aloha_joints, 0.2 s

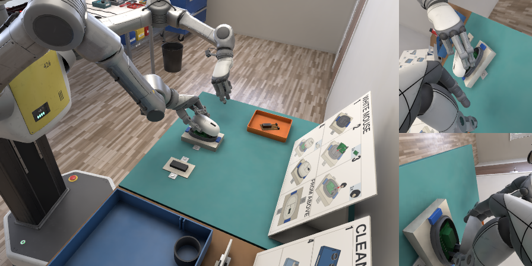R joints 132 23 -140 107 -4 -25 102, 640 102 63, 68 -14 -72, 15 99 -5, 56, tips 15 28 133, 25 105 134, 9 96 137, -11 46 60. L joints 85 72 -92 77 -31 55 71, 698 267 88, 40 -12 -91, 20 98 -4, 8, tips 16 -33 135, 17 -68 136, 7 -47 80, -11 -43 71. Torso joints 530. Base. Camera 782 -653 661, -15 76 -64, 97 23 5
[1.477, 1.252, -1.602, 1.346, -0.541, 0.960, 1.243, 0.08, 0.016, -0.033, 0.135, 0.017, -0.068, 0.136, 0.007, -0.047, 0.080, -0.011, -0.043, 0.071, 2.296, 0.397, -2.450, 1.871, -0.076, -0.431, 1.772, 0.54, 0.015, 0.028, 0.133, 0.025, 0.105, 0.134, 0.009, 0.096, 0.137, -0.011, 0.046, 0.060, 0.530, 0.000, 0.000, 0.000]

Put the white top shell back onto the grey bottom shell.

[1.477, 1.252, -1.602, 1.346, -0.541, 0.960, 1.243, 0.08, 0.016, -0.032, 0.135, 0.016, -0.068, 0.136, 0.007, -0.047, 0.080, -0.011, -0.044, 0.070, 2.237, 0.460, -2.416, 1.889, -0.150, -0.467, 1.766, 0.39, 0.018, 0.042, 0.129, 0.025, 0.105, 0.134, 0.008, 0.079, 0.135, -0.011, 0.046, 0.061, 0.530, 0.000, 0.000, 0.000]
